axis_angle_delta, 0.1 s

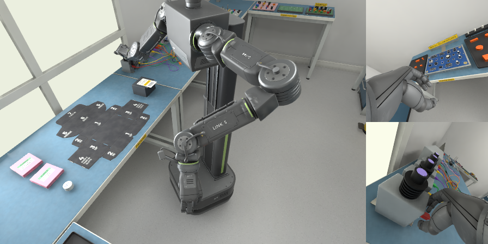R 228 -710 857, 5 -9 -99, -83 -56 0, 25, tips 12 21 104, 20 58 106, 5 58 105, -9 34 52, -18 33 48. L 360 559 1032, 8 -2 -100, -29 -96 0, 26, tips 13 -20 104, 20 -59 106, 5 -59 105, -8 -34 56, -18 -33 50. Base. Camera 474 867 1677, -27 -68 -68, -91 41 -4

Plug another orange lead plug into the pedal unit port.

right position: -1.0 1.2 1.8; gripper: 2.5; thumb: 0.0 0.0 0.1; index: 0.0 0.0 0.0; middle: 0.0 0.0 0.0; ring: 0.0 0.0 0.1; little: 0.0 0.0 0.1
left position: 0.0 0.0 0.0; rotation: -0.88 -0.45 -0.11 0.1
base: 0.0 0.0 0.0
